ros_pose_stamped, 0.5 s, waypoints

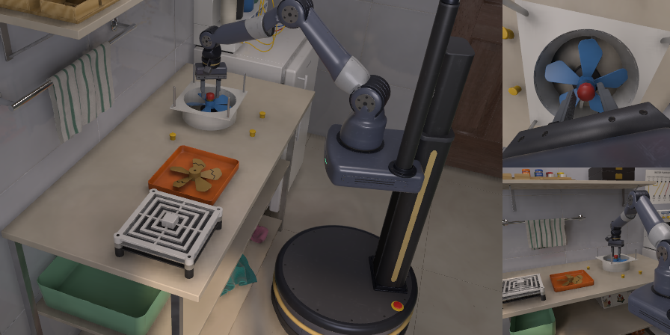R 604 -210 94, 0 1 -100, 97 26 0, 42. Base. Camera 402 1614 1087, 1 -81 -58, -100 -6 7
pose: {position: {x: 0.6044, y: -0.2097, z: 0.0939}, orientation: {x: -0.610, y: -0.793, z: -0.001, w: 0.004}}
gripper: {position: 0.0424}
base: {forward: 0.0000, left: 0.0000, turn_left: 0.000}

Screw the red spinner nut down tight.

pose: {position: {x: 0.6041, y: -0.2090, z: 0.0943}, orientation: {x: -0.301, y: -0.954, z: -0.003, w: 0.002}}
